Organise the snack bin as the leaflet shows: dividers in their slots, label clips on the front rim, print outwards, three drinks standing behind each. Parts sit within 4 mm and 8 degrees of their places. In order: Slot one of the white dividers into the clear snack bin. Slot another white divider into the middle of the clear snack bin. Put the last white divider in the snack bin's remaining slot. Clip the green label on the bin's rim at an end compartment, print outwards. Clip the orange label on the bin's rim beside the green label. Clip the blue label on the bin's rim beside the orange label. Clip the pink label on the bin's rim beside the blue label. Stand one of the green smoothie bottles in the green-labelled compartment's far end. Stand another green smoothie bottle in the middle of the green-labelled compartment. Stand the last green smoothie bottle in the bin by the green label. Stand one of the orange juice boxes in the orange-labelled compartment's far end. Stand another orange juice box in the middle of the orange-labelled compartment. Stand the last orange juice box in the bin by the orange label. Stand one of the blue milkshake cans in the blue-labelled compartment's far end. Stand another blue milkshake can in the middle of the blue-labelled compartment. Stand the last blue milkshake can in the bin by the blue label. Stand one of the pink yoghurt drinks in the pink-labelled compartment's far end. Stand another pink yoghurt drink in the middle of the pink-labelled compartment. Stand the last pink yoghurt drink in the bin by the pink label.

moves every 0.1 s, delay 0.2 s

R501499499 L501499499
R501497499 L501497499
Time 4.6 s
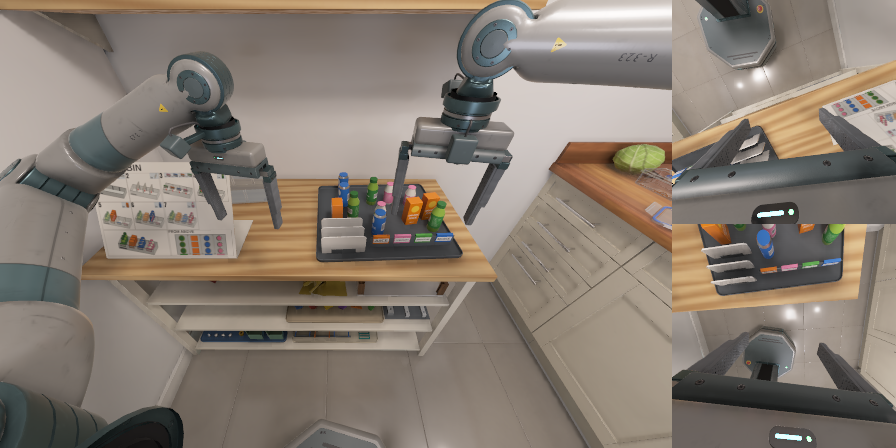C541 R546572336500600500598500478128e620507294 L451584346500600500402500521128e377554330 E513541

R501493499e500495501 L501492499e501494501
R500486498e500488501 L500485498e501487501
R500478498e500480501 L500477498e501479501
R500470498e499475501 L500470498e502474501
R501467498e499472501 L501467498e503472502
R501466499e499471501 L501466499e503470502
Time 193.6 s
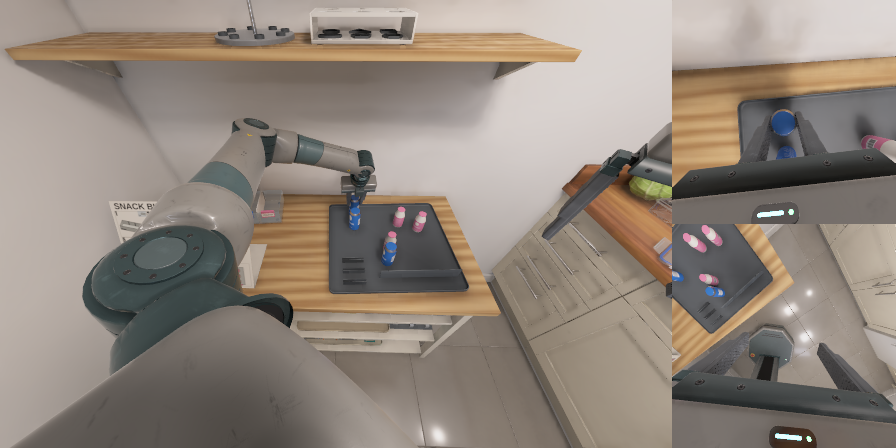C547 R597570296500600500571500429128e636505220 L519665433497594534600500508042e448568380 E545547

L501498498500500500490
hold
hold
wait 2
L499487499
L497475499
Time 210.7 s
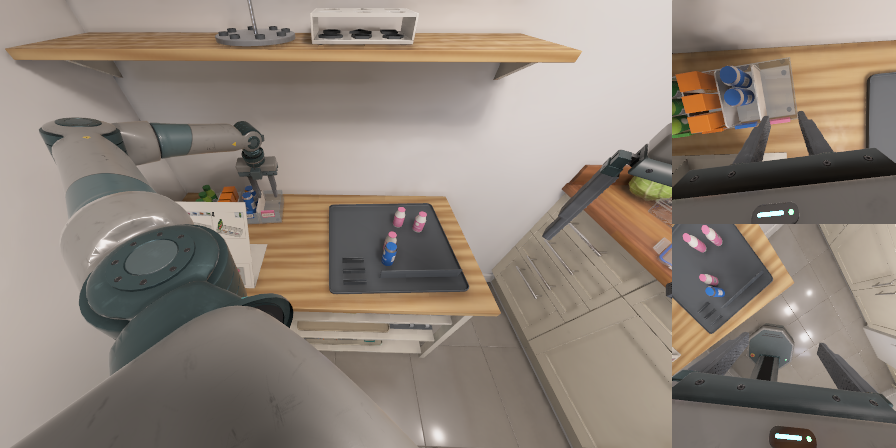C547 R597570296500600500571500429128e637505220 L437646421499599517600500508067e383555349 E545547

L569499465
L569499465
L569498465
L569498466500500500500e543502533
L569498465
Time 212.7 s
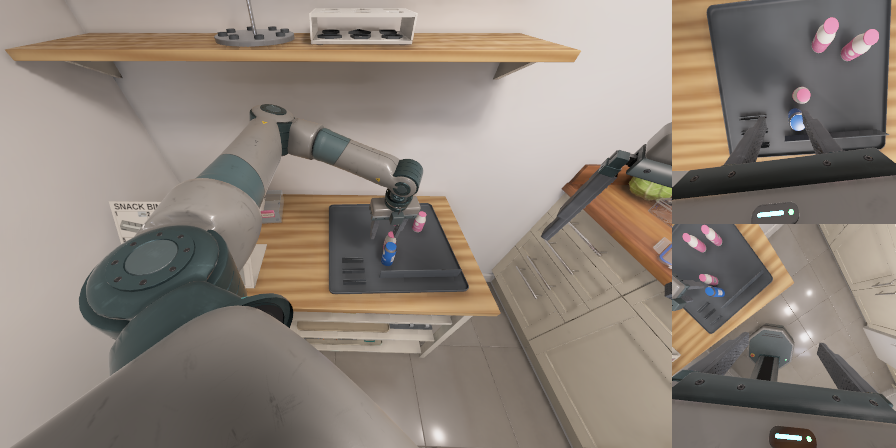C547 R597570296500600500571500429128e636505221 L543647370498599517600500508067e466563381 E545547

hold
L500501499
hold
hold
hold
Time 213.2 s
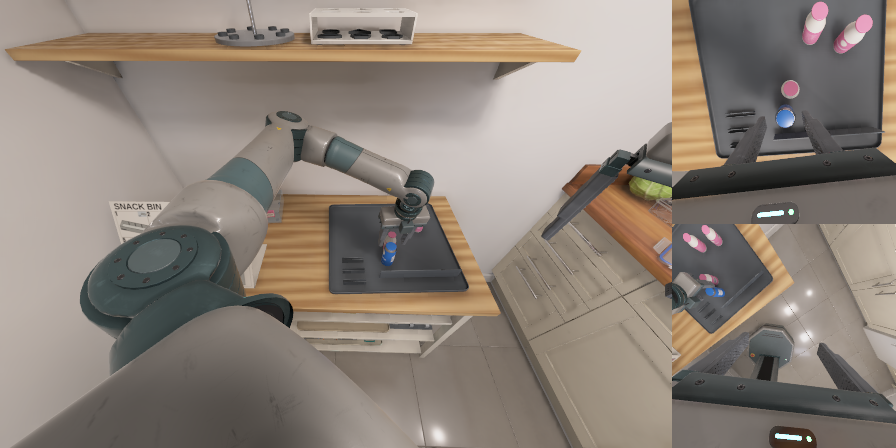C547 R597570296500600500571500429128e636505220 L547651368499599517600500508067e469565381 E545547

L500499499
L500504499
L501512499501500500500
L501522499
L501529499
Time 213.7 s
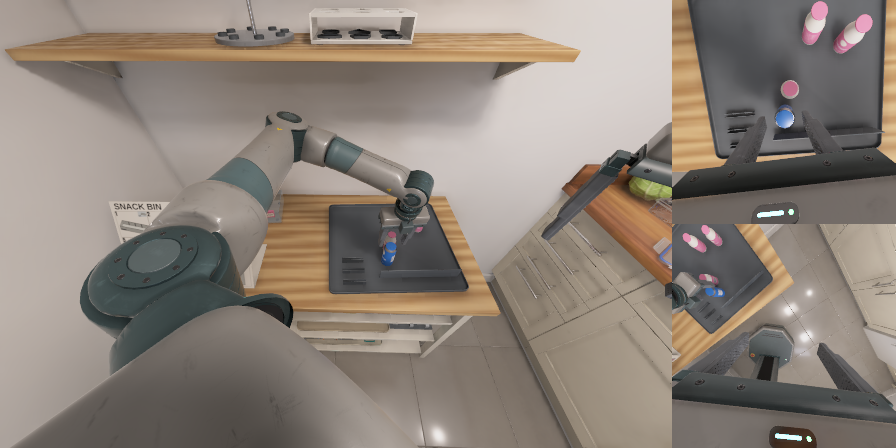C547 R597570296500600500571500429128e636505221 L547653368499599517600500508067e469566381 E545547

L501530499e508515497
L500526498
L500518499
hold
L499504499
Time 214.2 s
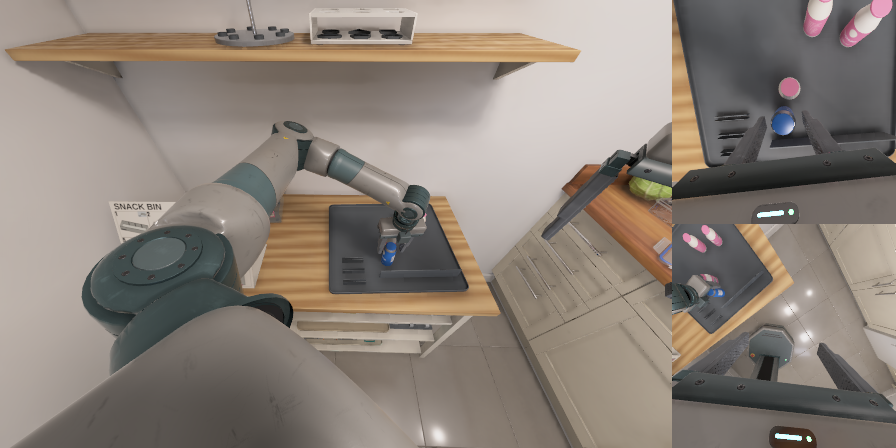C547 R597570296500600500571500429128e636505220 L547664368499598518600500508067e471571380 E545547

hold
L500499499500500500460
L500499499500500500460
L500499499500500500460
L500499499500500500490
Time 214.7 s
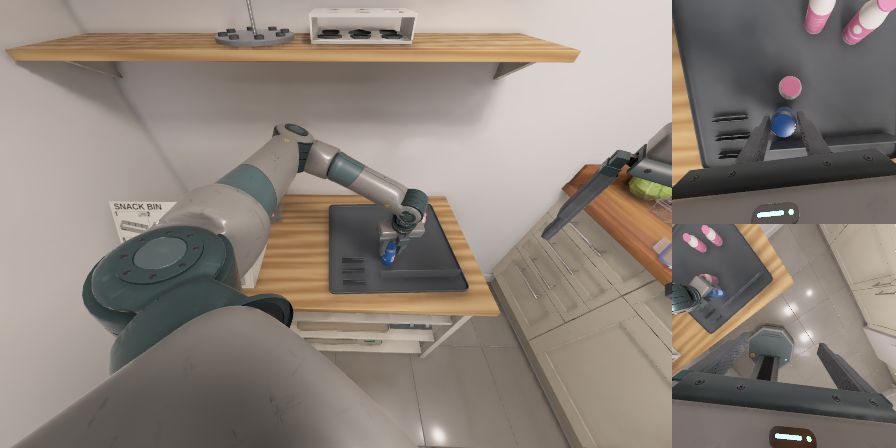C547 R597570296500600500571500429128e636505221 L547665368498598518600500508042e471572380 E545547

L500499499500500500490
L500499499500500500490
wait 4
L500488499
L498476500
L489464504
L475459508
L458465515
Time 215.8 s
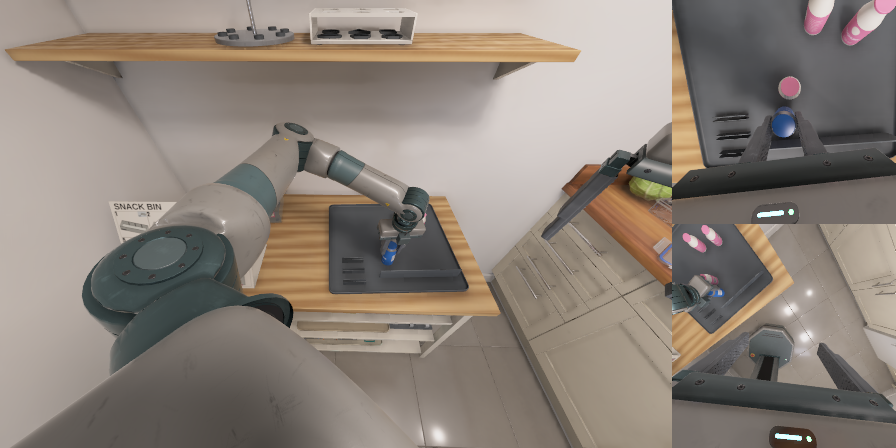C547 R597570296500600500571500429128e636505220 L547661368499598517600500508042e469569380 E545547

L444476521e440481502
L434486524
L431490526
L430491526
L430491526
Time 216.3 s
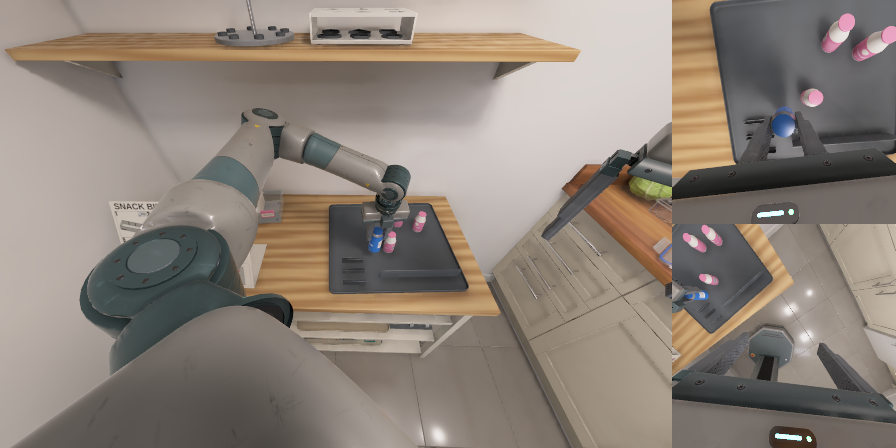C547 R597570296500600500571500429128e636505220 L529650376499598517600500508042e446562381 E545547

L430491526e430489481
L430491526
L430491526
L430491526
L430491527
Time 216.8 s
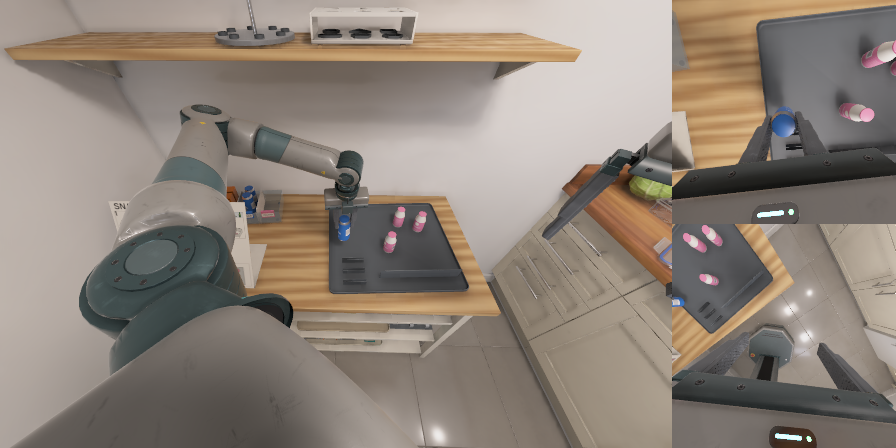C547 R597570296500600500571500429128e636505220 L504648386499598517600500508042e423559375 E545547

L430491527
L430491526
L430491526
L430490526
L430491526
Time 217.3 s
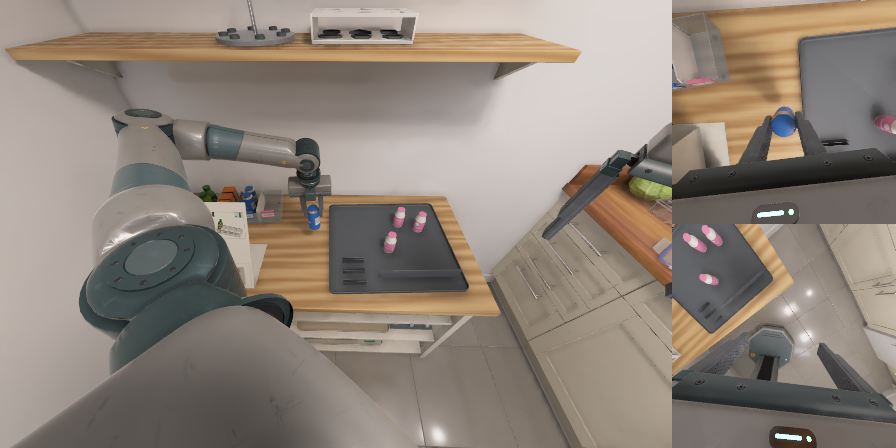C547 R597570296500600500571500429128e637505220 L476645397499599517600500508042e398557362 E545547

L429491526
L429491526e470498468
L430490526e473500471
Re500503502 L430490526e477502474
L430490527
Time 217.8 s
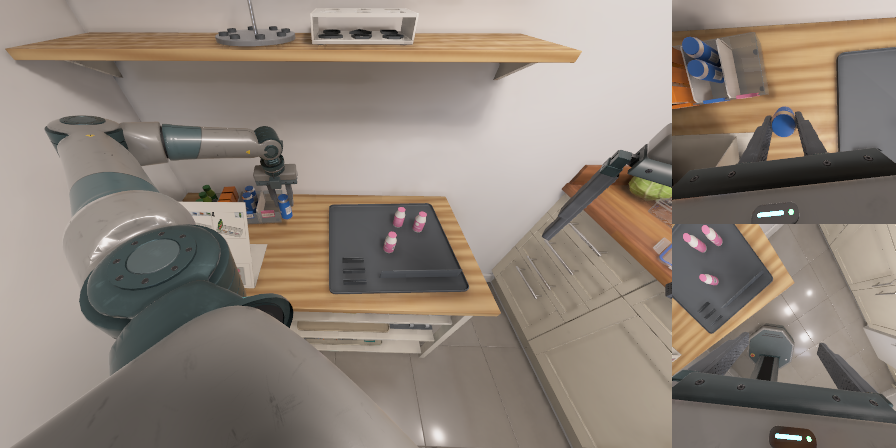C547 R597570296500600500571500429128e637505220 L449642408499599517600500508042e382554348 E545547

L430491526
L432492525
L436492524
L447492520
Re501501502 L459493515e497503496
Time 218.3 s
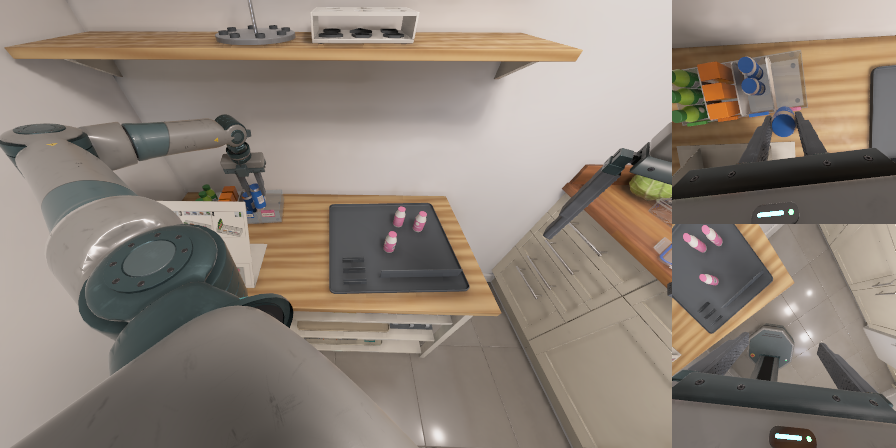C547 R597570296500600500571500429128e637505220 L421639419499599517600500508042e375554338 E545547

L475495508
hold
L496498500
hold
hold
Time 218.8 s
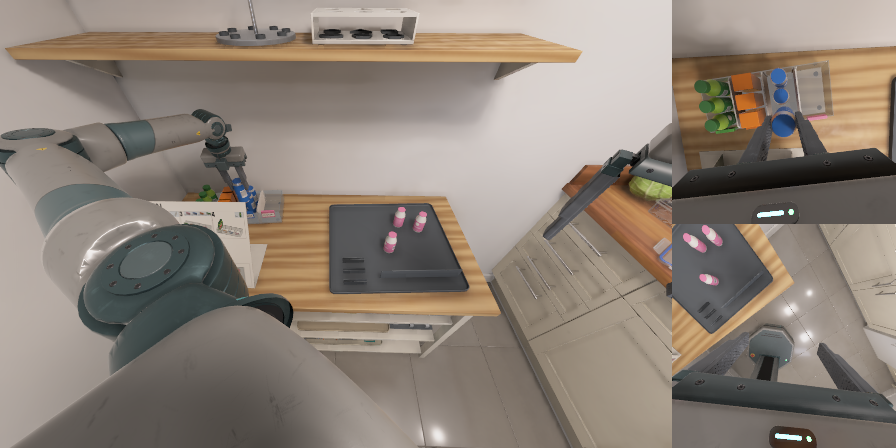C547 R597570296500600500571500429128e637506220 L406638425499598517600500508042e373555336 E545547

L500508499
L500519499
L500531498
L500538498
L500542498
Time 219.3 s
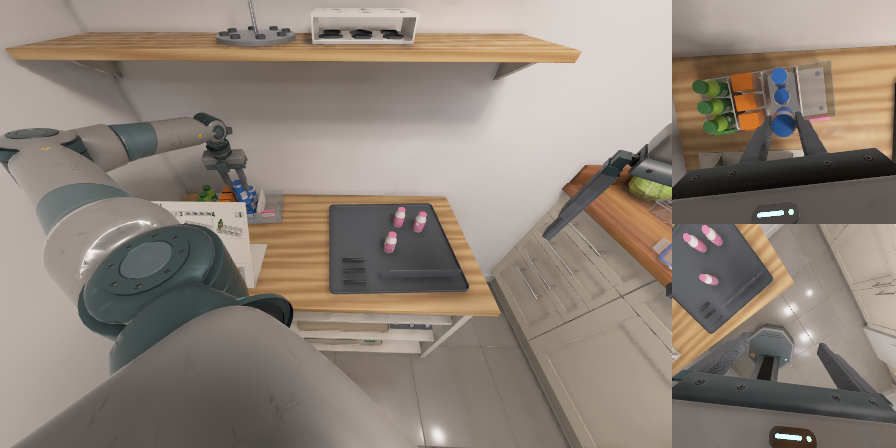C547 R597570296500600500571500429128e637506221 L405641425498598517600500508042e373555336 E545547

L500543498
L500539498
L500532498
L500524498
L500517498
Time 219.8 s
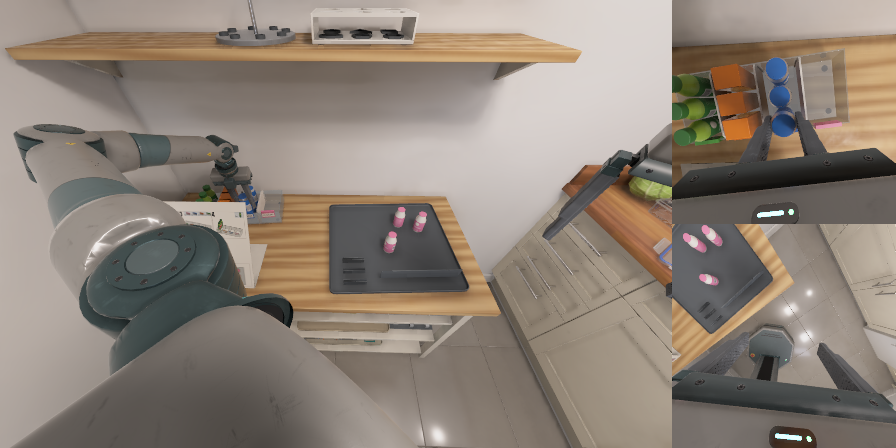C547 R597570296500600500571500429128e637506220 L405658425498598517600500508042e377555341 E545547

L499510498
hold
hold
hold
L500498499500500500514
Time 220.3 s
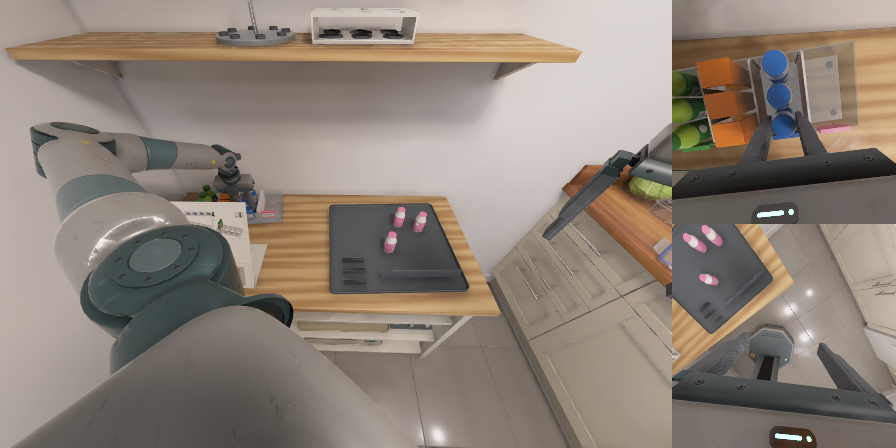C547 R597570296500600500571500429128e637506220 L405664425498598518600500508042e379556343 E545547

L500498499500500500510
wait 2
L501497498
L501488498
L501476498e495502493
L501459499
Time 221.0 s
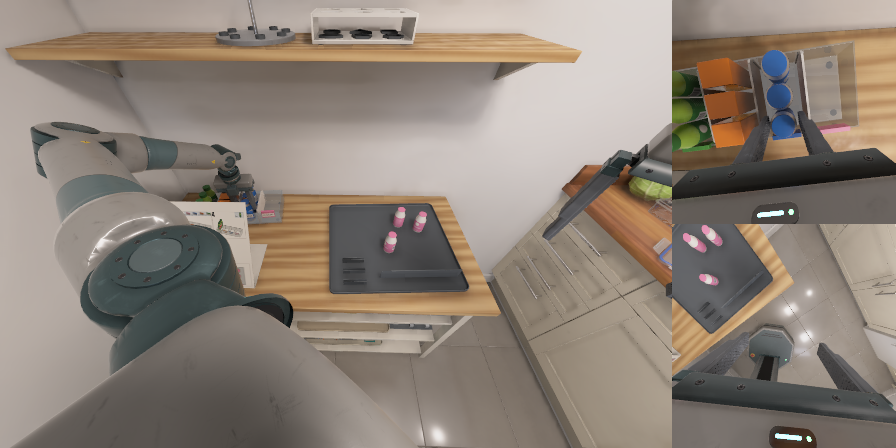C547 R597570296500600500571500429128e637506221 L405664425498598517600500508052e379556343 E545547

L506448497
L522454492
L542467486501500500500
L558483482502500500500
L567492480
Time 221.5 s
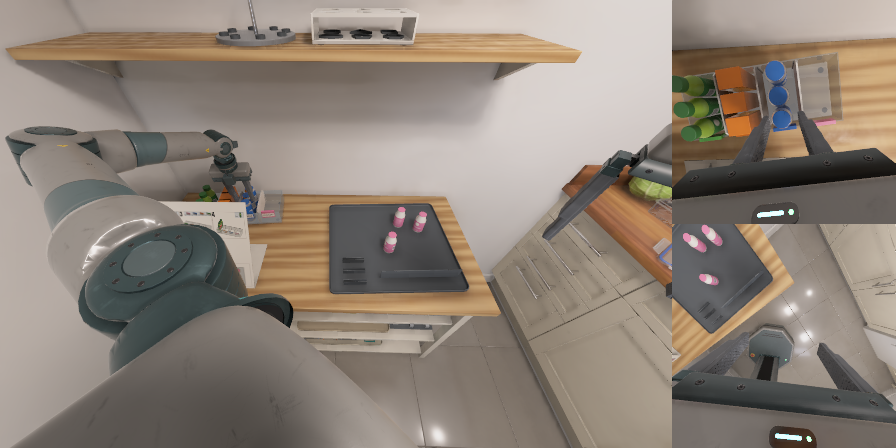C547 R597570296500600500571500429128e637506221 L408650424499598518600500508052e375555339 E545547

L570497479502500500500
L571498479502500500513
L571499478503500500500
L570500478
L570499478503500500500
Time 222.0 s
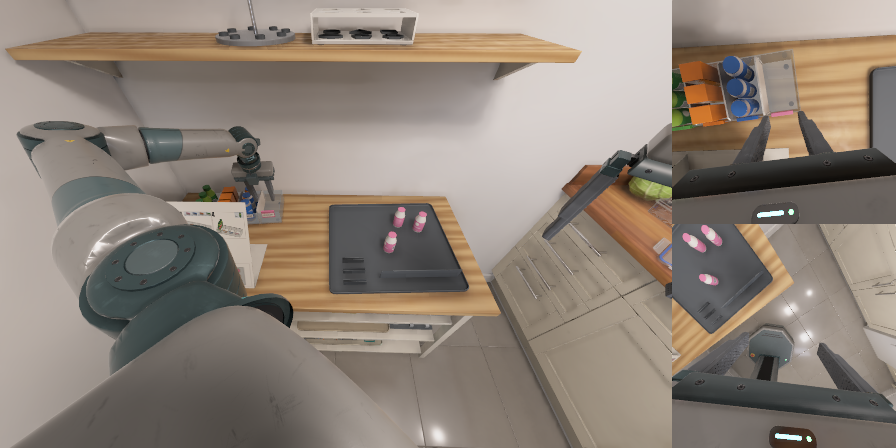C547 R597570296500600500571500429128e637506221 L432646417498598520600500509063e379554343 E545547

L571499478
L571499478502500500500
L571500478502500499500
L571499478503500499500e547504536
L571499478e552503536
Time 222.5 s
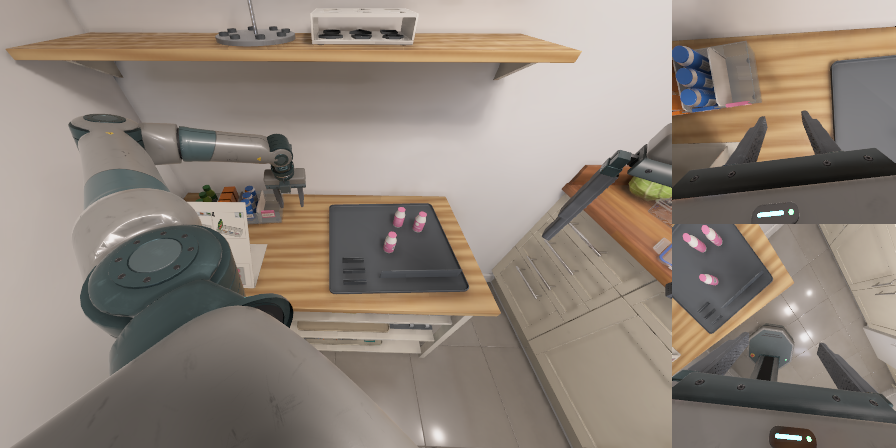C547 R597570296500600500571500429128e637506221 L463647409497597524600500509065e393557358 E545547

L571499478503500500500e557501536
L570499478
L570499478503500500500
L570499478
L571499478503501500500
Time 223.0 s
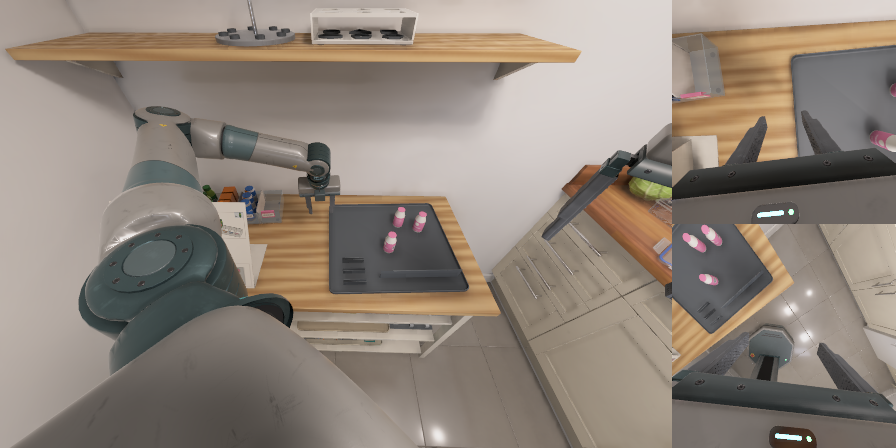C547 R597570296500600500571500429128e637506221 L491647401498596527600500509065e414558371 E545547

L571499478e574503523
Re499499501 L571499478503500500500e576504519
L571499479503500500500e577505514
L570499478e576505510
L569500478502500500500
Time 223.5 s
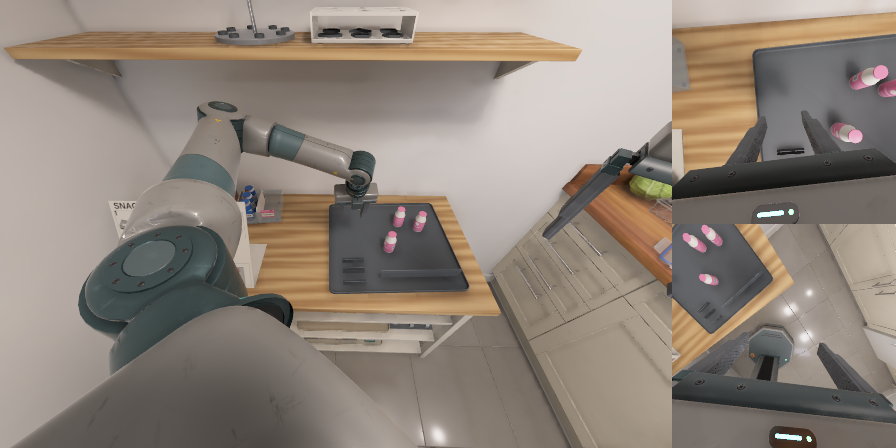C547 R597570296500600500571500429128e636505220 L519646393497595531600500509065e442559380 E545547

L567503479503500500500
L561506481
L545514485
L528518490
L512515495
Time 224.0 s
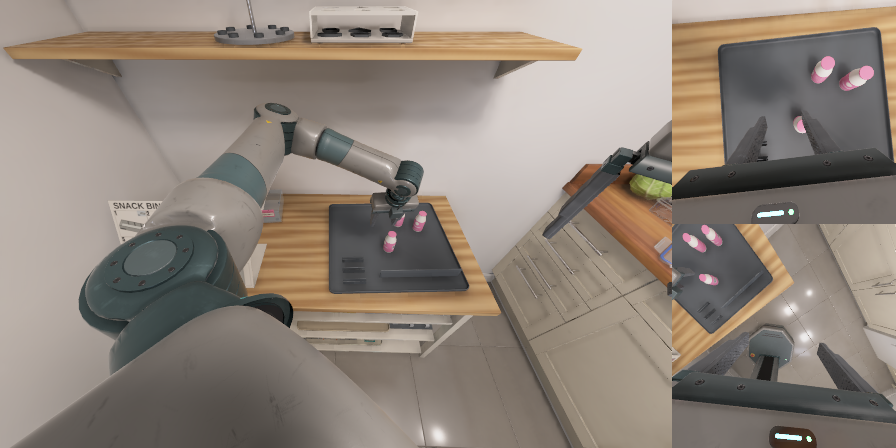C547 R597570296500600500571500429128e636505220 L543647386497594533600500509065e465561381 E545547

L504509497
hold
hold
hold
hold
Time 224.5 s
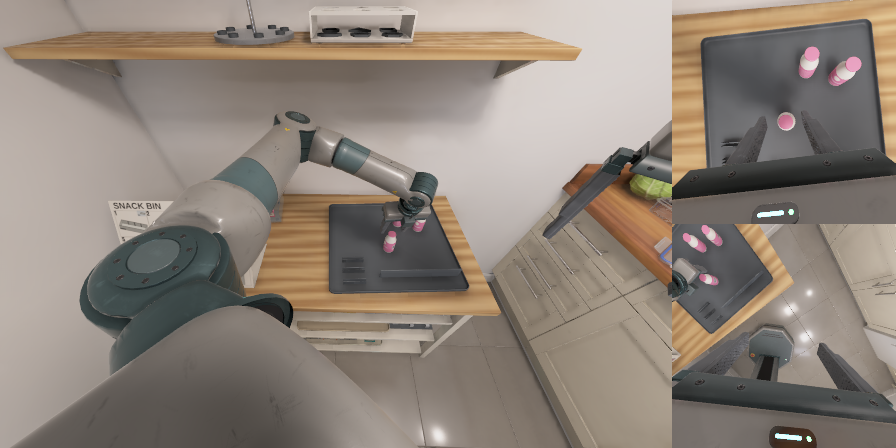C547 R596569296500600500571500429128e636505220 L550653384497594534600500509065e473565380 E545547

L501510498
L501522498e508512497
L501536498e509518496
L501542498501501500500e510522495
L500539498e508522495
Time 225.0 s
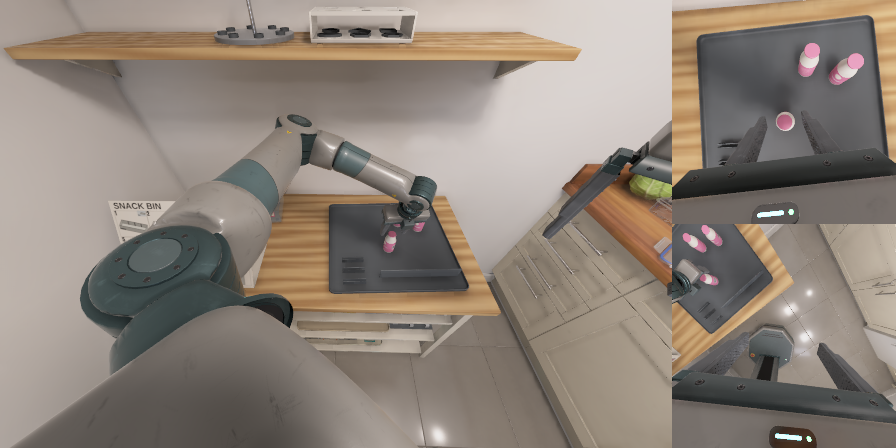C547 R597570296500600500571500429128e636505221 L550657384497594534600500509065e474567380 E545547

L499531498e506518496
L500518499500500499500
hold
hold
L499500499500500500460
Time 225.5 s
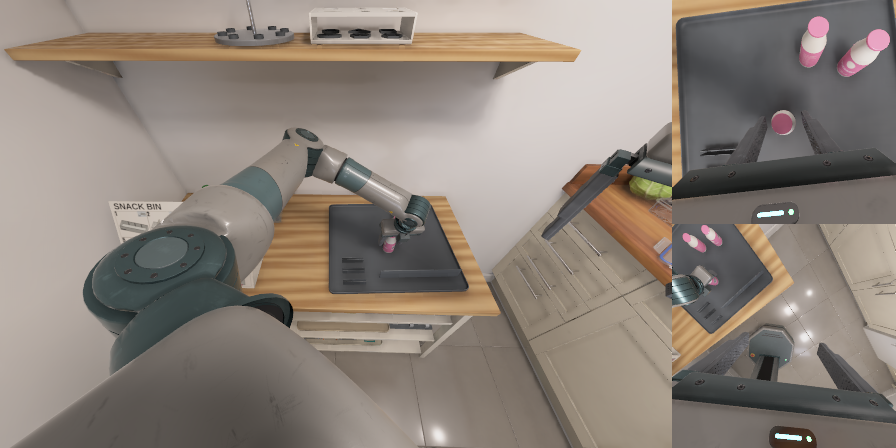C547 R597570296500600500571500429128e636505220 L551671384497594534600500508065e476574379 E545547

L499499499500500500460
L499499499500500500460
L500499499500500500490
L500499499500500500490
L500499499500500500490
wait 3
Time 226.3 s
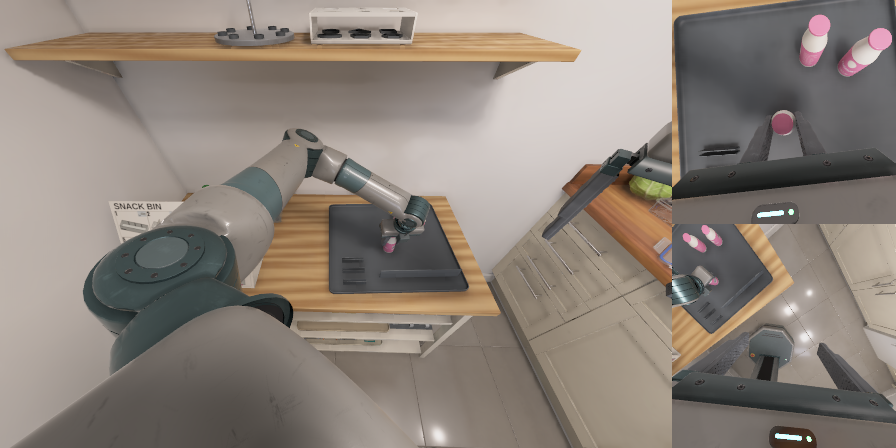C547 R597570296500600500571500429128e636505221 L551671384497594534600500508040e476574379 E545547

hold
L500488499
L499475499
L493457503
L484447507
L466454516e463473507
L450468525e447476506
L439483531
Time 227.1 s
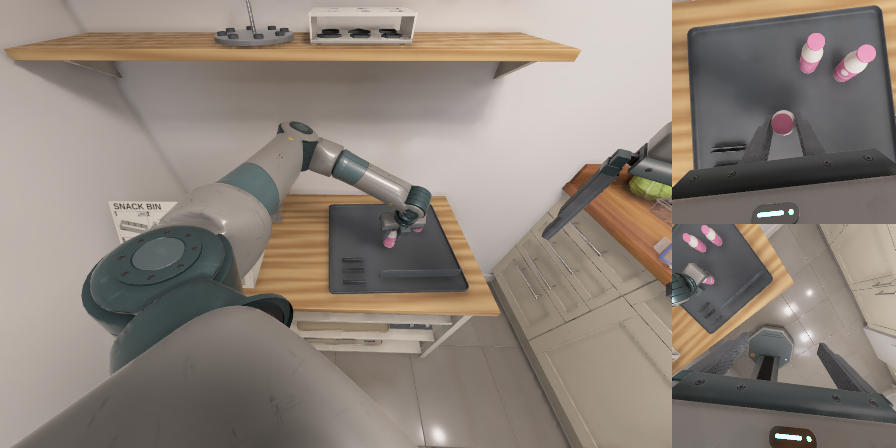C547 R596570296500600500571500429128e636505220 L548658385498594534600499508040e469567381 E545547

L434492534
L432495535
L432496535e433493491
L431496535e435492488
L432497534e440490486
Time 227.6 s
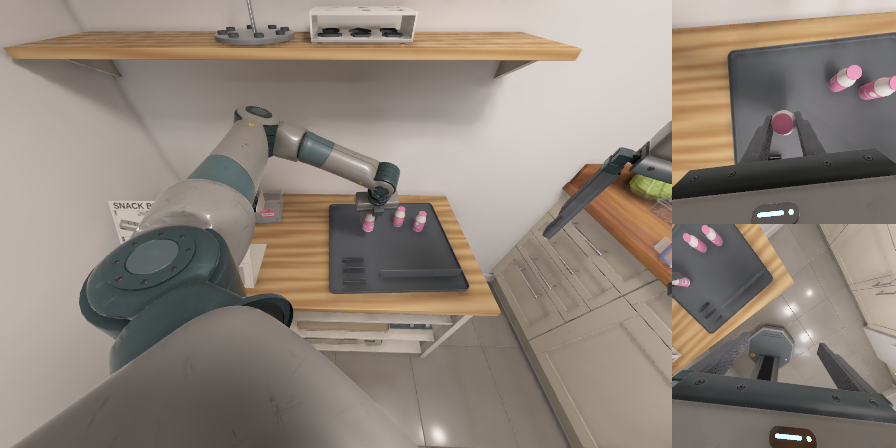C547 R597570296500600500571500429128e636505220 L527652396498594534600499508040e448562381 E545547

L431497534
L432497534
L431497535
L432496535
L431496535
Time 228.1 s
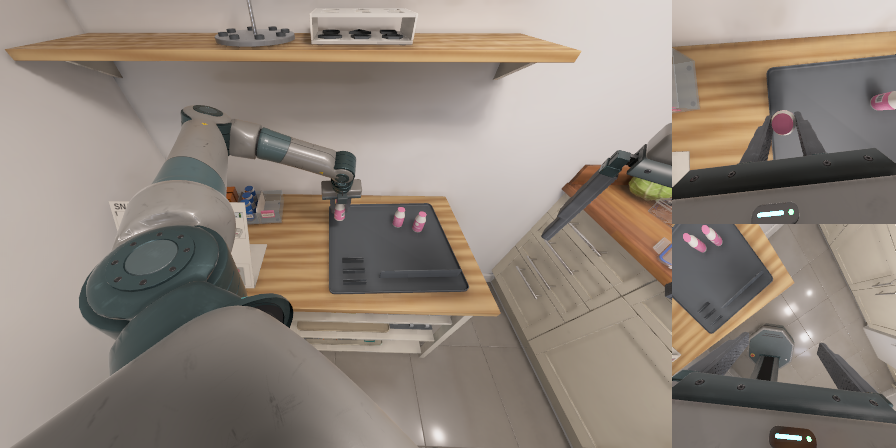C547 R597570296500600500571500429128e636505220 L498652412498594534600500508040e418559373 E545547

L432496535
L432496535
L432496535
L431496535
L431496534
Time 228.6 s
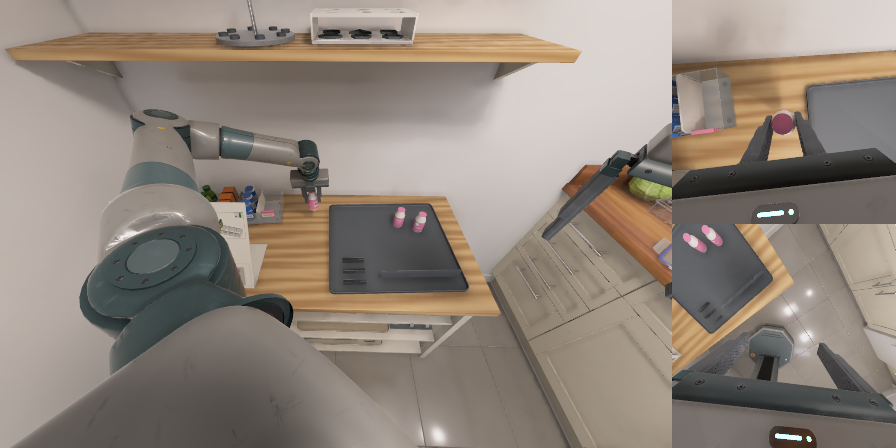C547 R597570296500600500571500429128e637505220 L473652425498594534600500508040e404558365 E545547

L431496534
L432496535
L434496534
L437496532
L448496526
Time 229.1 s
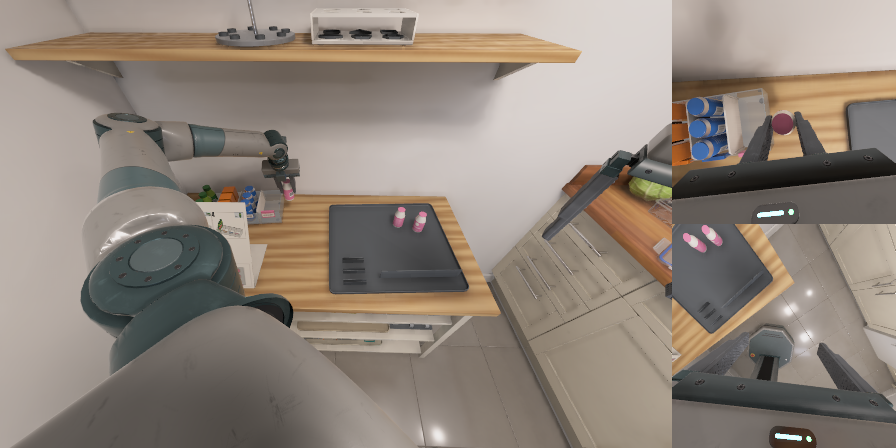C547 R597570296500600500571500429128e637505220 L444651441498594534600499508040e392557357 E545547

L460496520
L475497512
hold
hold
hold
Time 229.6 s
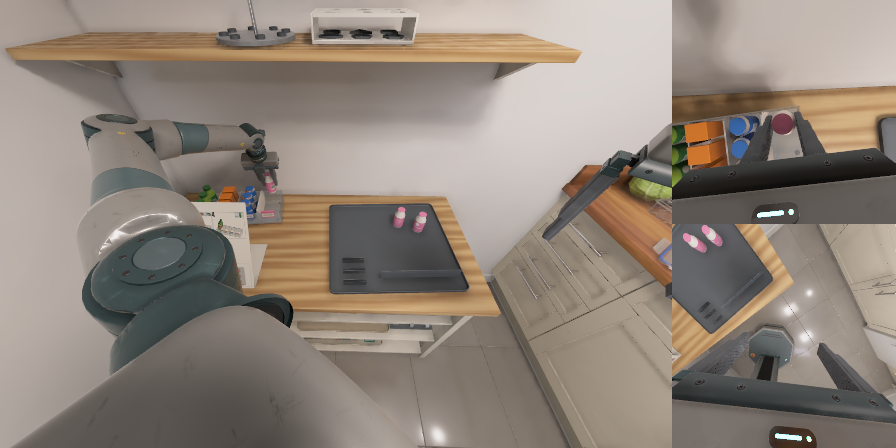C547 R597570296500600500571500429128e637505220 L426651450498594534600499508040e391557356 E545547

hold
L500508498
L500520497
L500532497
L500539498
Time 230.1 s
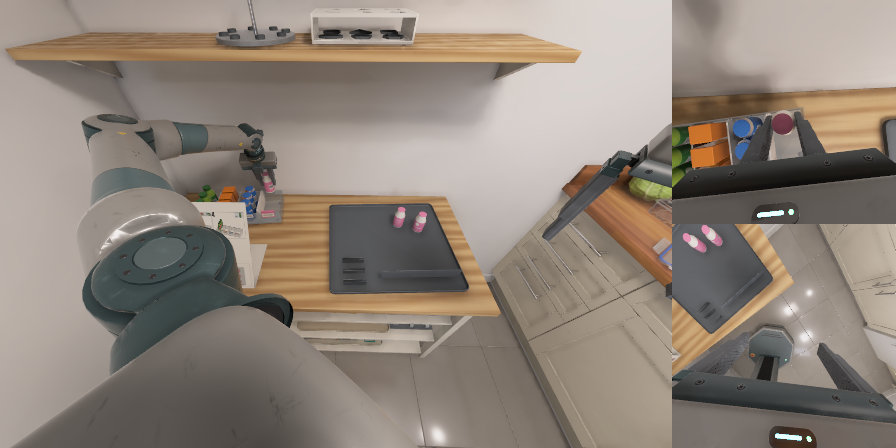C547 R597570296500600500571500429128e637505220 L425652450497594534600500508040e391557356 E545547

L500538498
L500533498e516507513
L500525498
L500517498
L499510498
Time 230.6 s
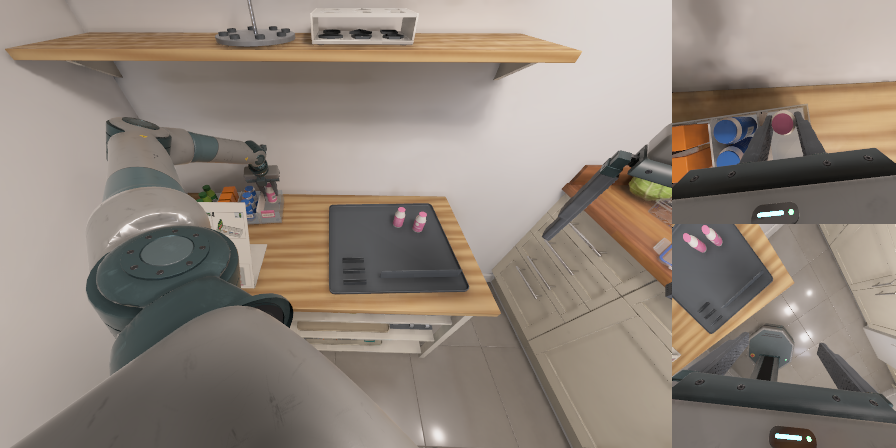C547 R597570296500600500571500429128e637505220 L425667450497594534600500508040e396560359 E545547

hold
hold
hold
L500499499500500500514
L501499499500500500510
hold
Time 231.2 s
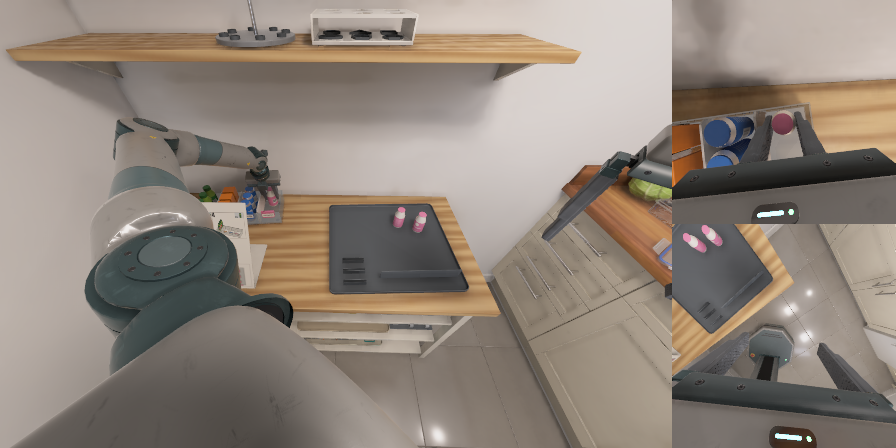C547 R597571296500600500571500429128e637505220 L425671450498594534600500508040e398561361 E545547

hold
L500496498
L500486498
L500473498
L500455498
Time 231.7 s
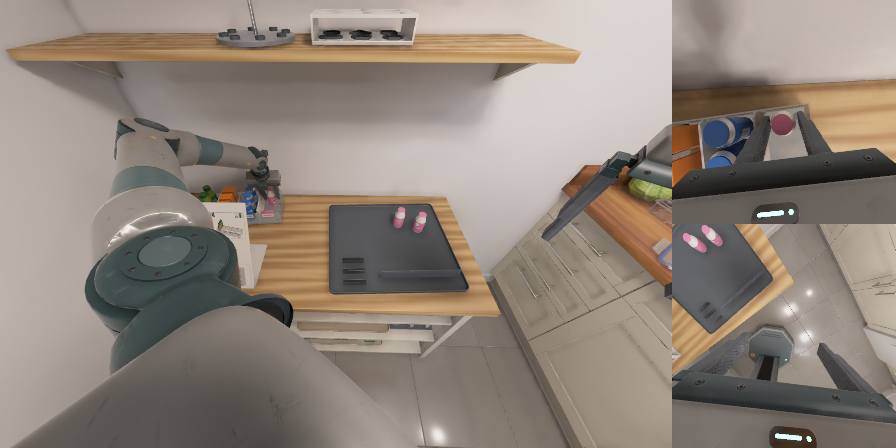C547 R597571296500600500571500429128e637505220 L425671450498594534600500508050e398561361 E545547

L503443498
L517444494
L535454490499500500500
L554471486498500500500
L566485484497500500500
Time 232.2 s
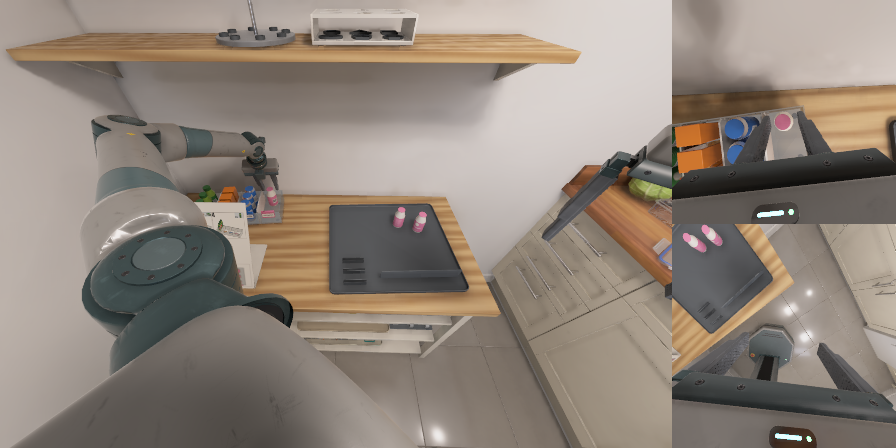C547 R597571296500600500571500429128e637505220 L427655450498594534600500508050e392557357 E545547

L573493482497500500500
L575497481497500500515e534501525
L575498480497500500500e538500526
L575498479
L575497480498500500500
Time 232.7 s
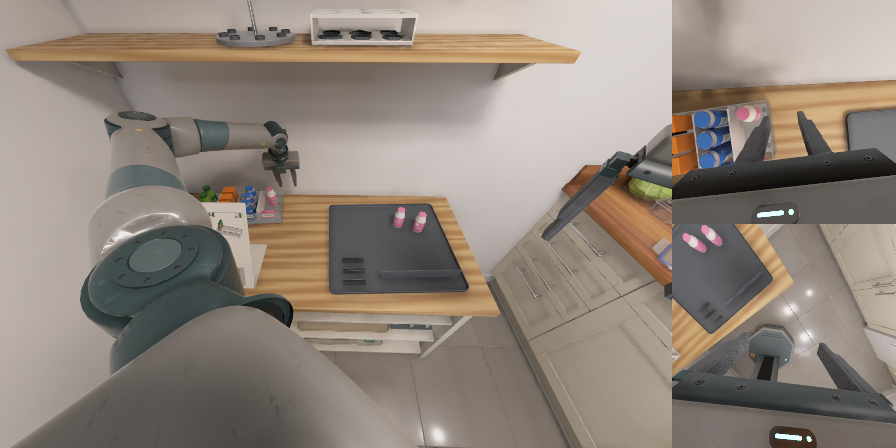C547 R597571296500600500571500429128e637505220 L454648443498595531600500508065e402557364 E545547

L575498480497500500500
L575498480
L576499480497500499500
L576498480497500499500e558501522
L576498480e560499520
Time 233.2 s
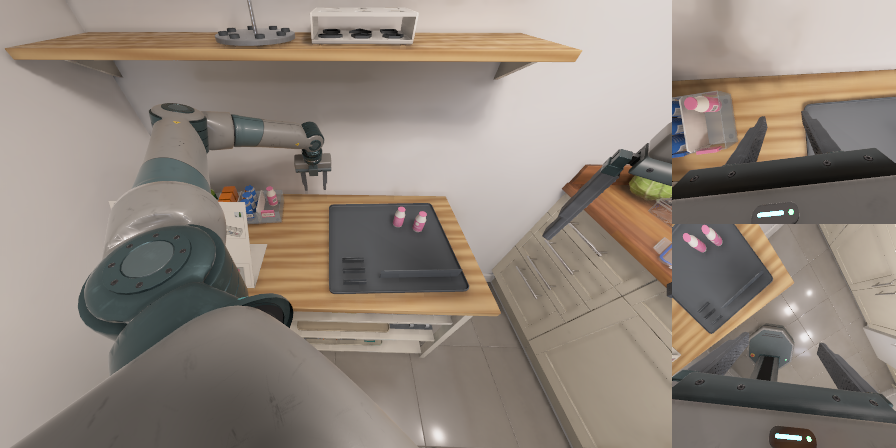C547 R597570296500600500571500429128e636505220 L481648437497596528600500508065e415557372 E545547

L575498480497500500500
L575498480
L575498480497500500500
L575498480
L575498479497500499500
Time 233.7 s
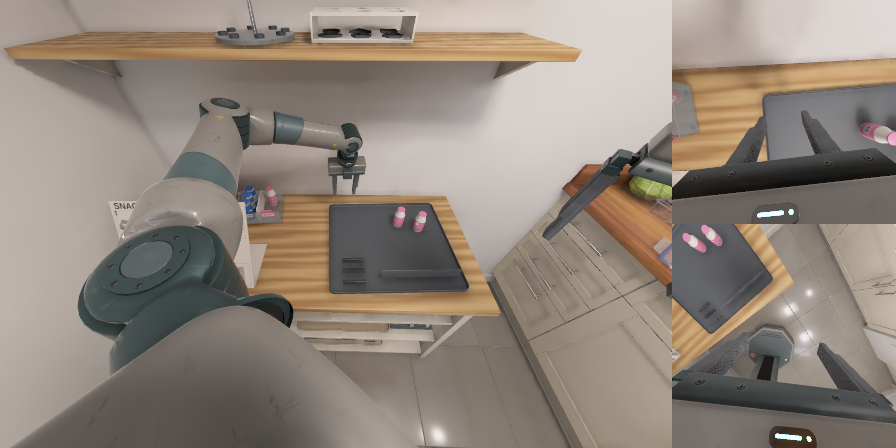C547 R597570296500600500571500429128e636505220 L511647430498597524600500508065e438557379 E545547

L575498480
L575498480498500499500
L575498480498500499500e574503495
L573501480498500500500e573506490
L567505481498500500500e569508487
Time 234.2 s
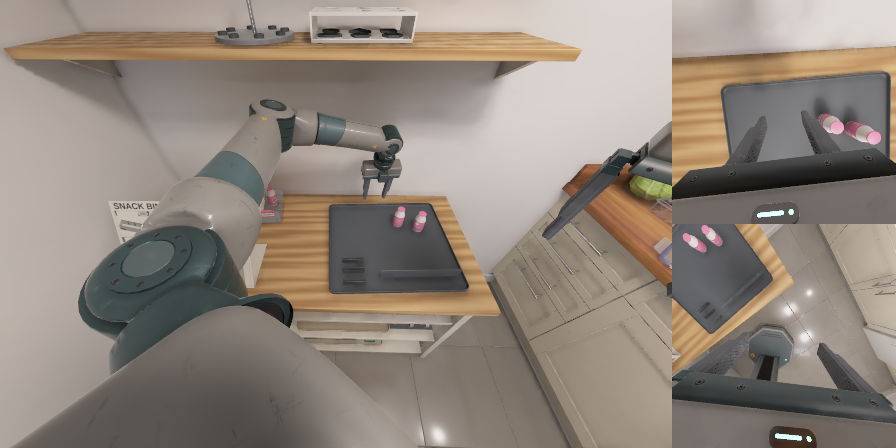C547 R597570296500600500571500429128e636505220 L540647423498598520600500509065e463559381 E545547

L550513486
L531519491
L515515495
L505509497
hold
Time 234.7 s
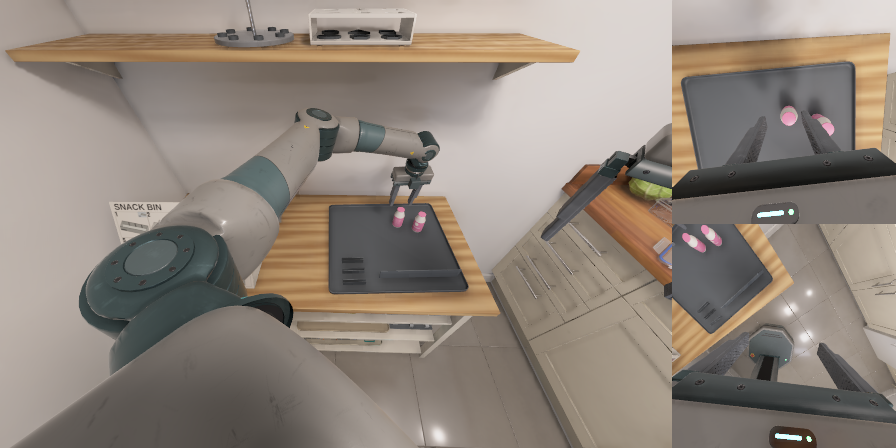C547 R596571296500600500571500429128e635505221 L564651417498598518600501509065e487563378 E545547

hold
hold
hold
L499510499
L499522499499501499500
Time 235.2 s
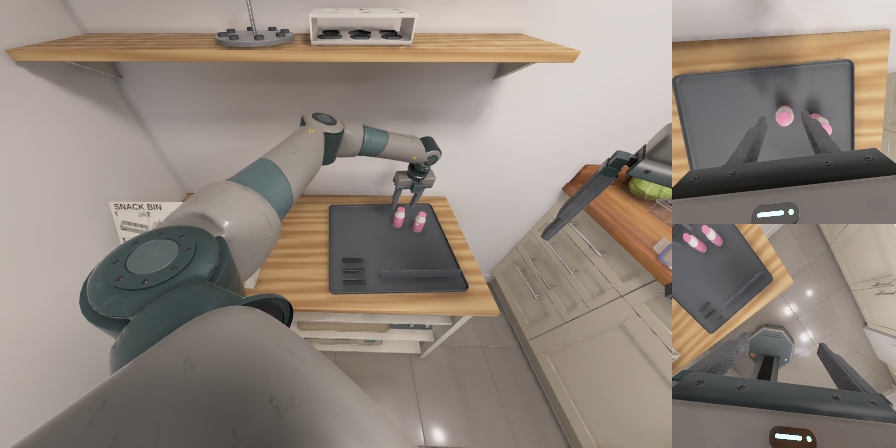C547 R596570296500600500571500429128e636505220 L566654416498598518600500509065e489564377 E545547

L499535499
L499541499
L499538498
L499531498501500500500
L500518499
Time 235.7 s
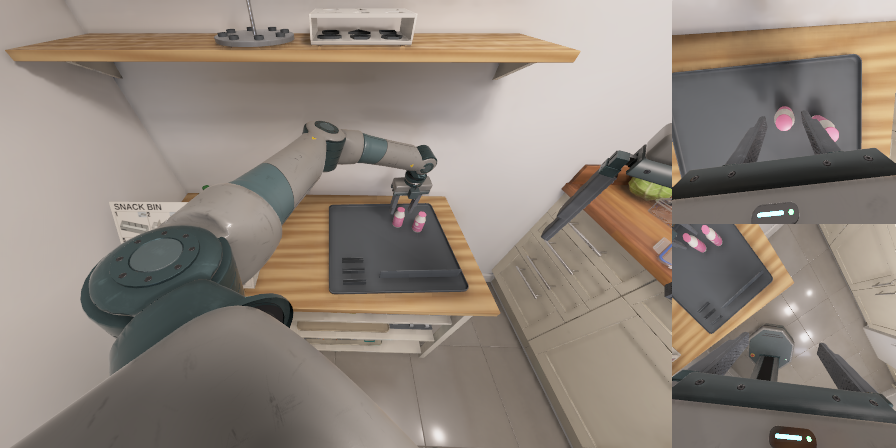C547 R596571296500600500571500429128e636505220 L565665417499599517600500508065e491572376 E545547

L499509499
hold
L499499498500500500460
L500499498500500500460
L500499498500500500460
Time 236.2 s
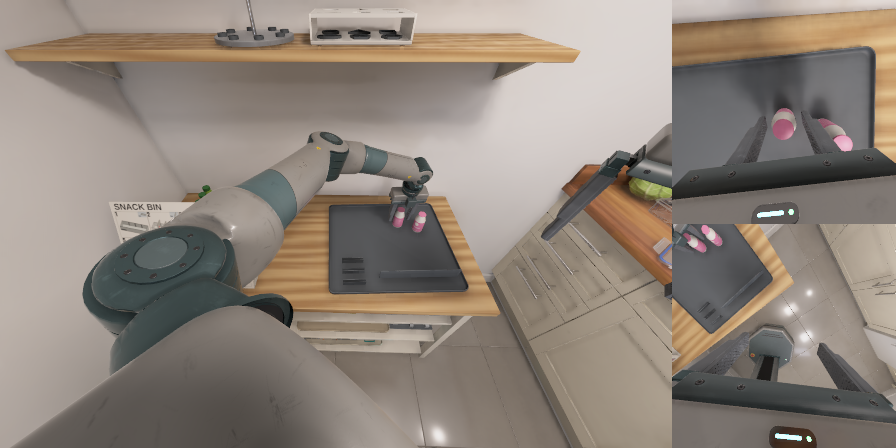C547 R596571296500600500571500429128e636505220 L565671417499598517600500508065e492574375 E545547

L500499499500500500490
L500499499500500500490
L499499499500500500490
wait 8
L499488499
L497476500
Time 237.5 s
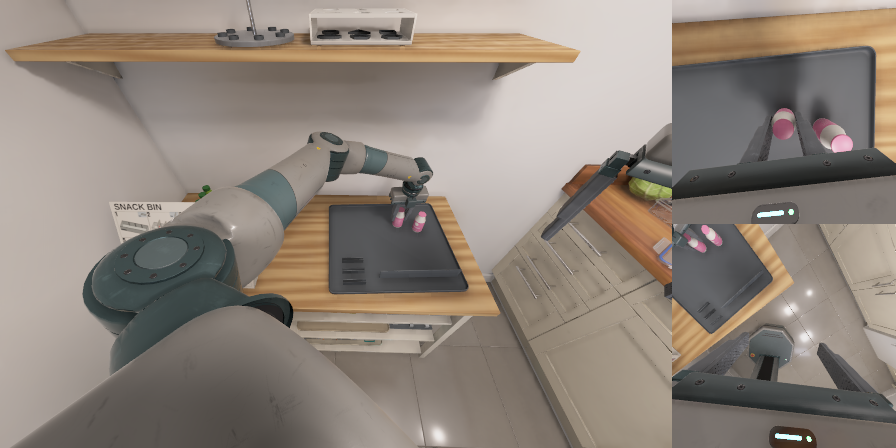C547 R596571296500600500571500429128e636505220 L565671416499598517600500508040e492575375 E545547

L487463501
L473458503
L455466505
L440476508
L430486510e436487510
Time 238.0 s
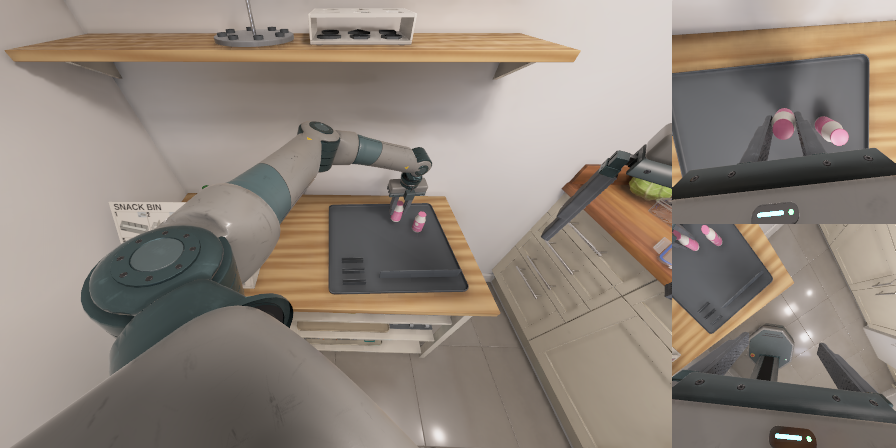C547 R596571296500600500571500429128e636505220 L559660417499598518600500508040e482567379 E545547

L426490511e435488507
L425491510
L425491510
L426491510
L426492510
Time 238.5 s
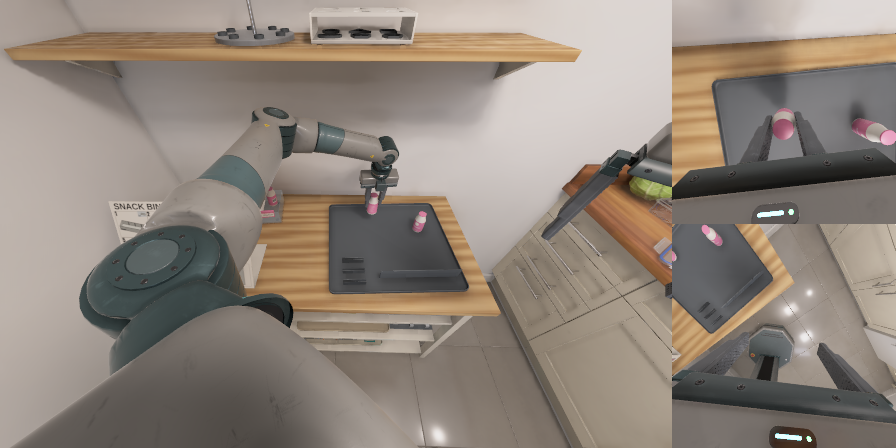C547 R597570296500600500571500429128e636505220 L531655422499598518600499508040e455562381 E545547

L426492510
L425492510
L425491510
L425491510
L426491509e449492482
